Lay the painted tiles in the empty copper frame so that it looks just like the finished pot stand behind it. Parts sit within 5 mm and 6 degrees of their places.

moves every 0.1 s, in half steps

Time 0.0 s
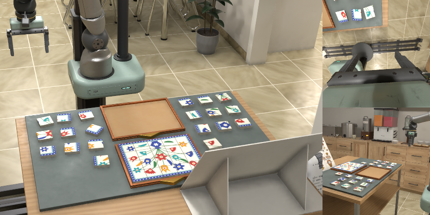C533 R388711663500600500405500470110e423644747

R500500500500500500497
R503504497500504500500
R506510494500510500487
R519530483500530500500
R538554470500556500483
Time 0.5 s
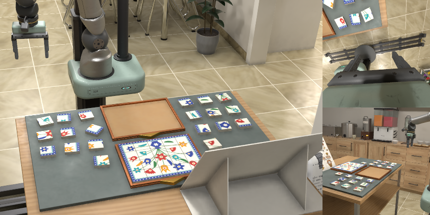C533 R391716660500600500401500487080e421645746

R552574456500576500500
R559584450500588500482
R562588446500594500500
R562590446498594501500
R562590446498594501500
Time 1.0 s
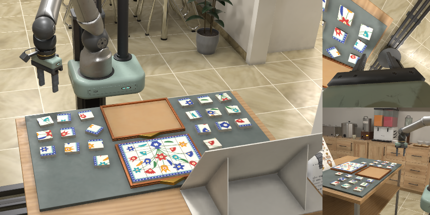C533 R408740646500600500425499566059e414649733

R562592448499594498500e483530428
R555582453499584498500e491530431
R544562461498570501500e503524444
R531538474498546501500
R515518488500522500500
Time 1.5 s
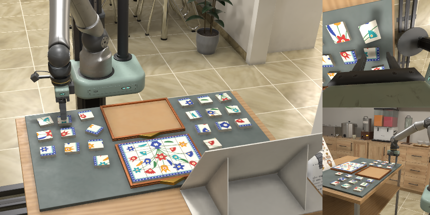C533 R420757636500600500478500598059e413656716

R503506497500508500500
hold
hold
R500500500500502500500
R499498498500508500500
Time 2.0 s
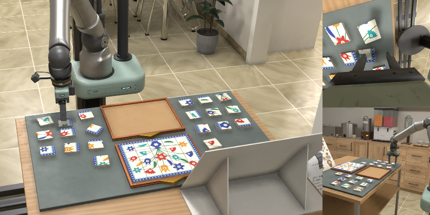C533 R420757636500600500481500598059e413656715

R501498496500520500500
R503498490500548500500
R505498483500576500500
R507498478498594501500
R508500476498606501500e519506483
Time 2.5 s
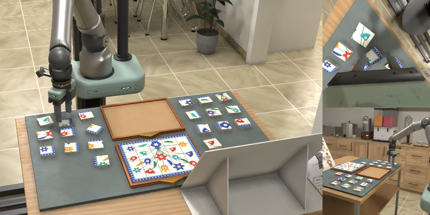C533 R421757631500600500544500590059e418657712

R508500476500610500500
R507500476500608500500
R508498480500592500500
R505500485500572500500
R501502491500542500500
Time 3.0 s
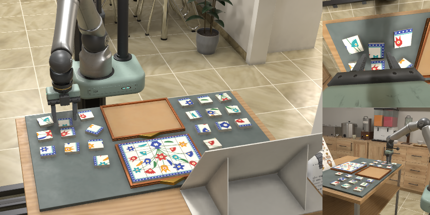C533 R423757626500600500597500526059e424659708

R501500496500518500500
hold
hold
hold
R499504509498500501495
R497506516
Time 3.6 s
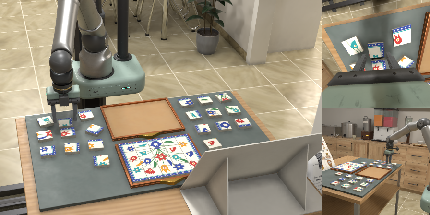C533 R423757627500600500598500522054e424658708

R496510514
R498514507
R499516503
R501516502e491506493
R500510500
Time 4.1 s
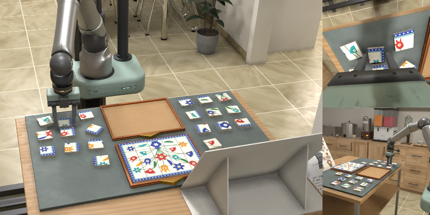C533 R423761629500600500598500522054e423658708

R500502500500500500484
hold
hold
hold
hold
R500490500
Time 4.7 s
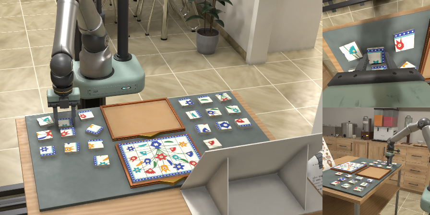C533 R423761629500600500598500522048e423658708

R502478499500496500500
R508466497500486500500
R516462497500472500500
R530472494502444499500
R543486489502418499500
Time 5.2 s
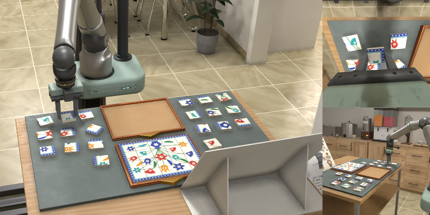C533 R427753628500600500589500545048e424657710

R553496488500404500500
R557498488500396500500e491510486
R557500488500394500500e488512483
R557500486499394498500e491514480
R559498486499392498500e495516479
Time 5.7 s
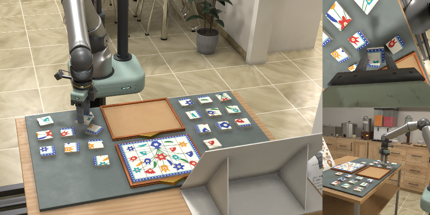C533 R442753624500600500511500599048e422660706

R557500488500392500500e495518474
R557500488500394500500e494520472
R557500486500394500500e496524470
R557502486500392500500e498526469
R559502488500392500500e497528467
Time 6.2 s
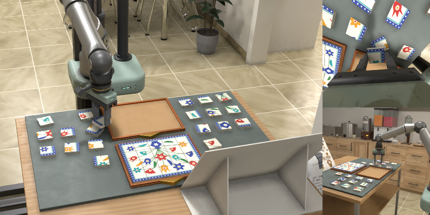C533 R458753620500600500420500560048e421666698

R557504488500394500500e498532465
R555508487500398500500
R547510490499412498500
R537510491500432500500
R521508495500460500500
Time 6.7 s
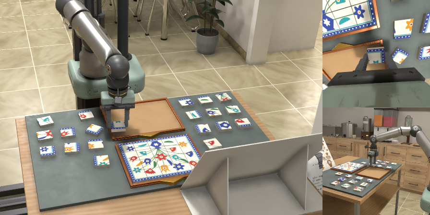C533 R472755617500600500403500477048e422674689

R510506499500484500500
hold
hold
R500500500500500500500
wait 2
R499504498
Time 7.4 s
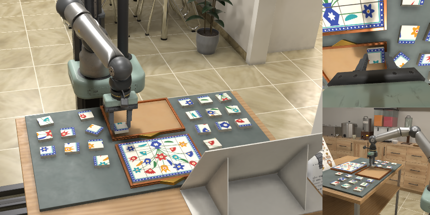C533 R473756617500600500405500469048e422675689

R499510498
R499514498
R497514499
R497512497
R499510496
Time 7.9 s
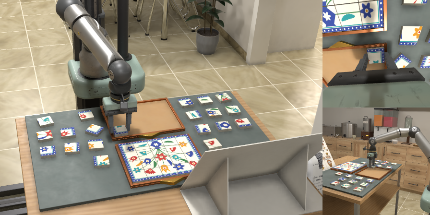C533 R472759617500600500405500470048e422676687

hold
hold
R500500500500500500510
hold
hold
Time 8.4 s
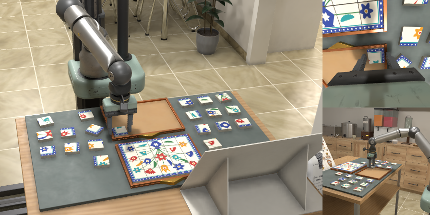C533 R472760616500600500405500470058e422677687

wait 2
R498494501
R497486499500498500500
R487480492500490500500e487502500
R471478485500478500500
R443484469500456500500
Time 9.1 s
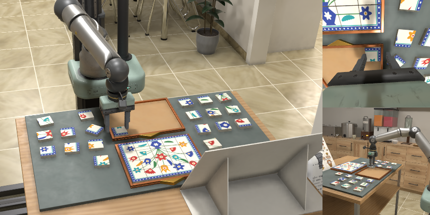C533 R469756615500600500408500461058e420677687

R419490457500436500500
R400498446500426500500
R395500444500420500500e448548480
R393502443500418500500e452554479
R393502443500418500500e462554477
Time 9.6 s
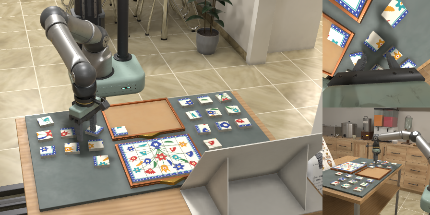C533 R442755600500600500455500411058e407688683

R395504444500416500500e474556475
R398506445500420500500e485558476
R414508454498432501500
R435508466498446501500
R463506479499468503500
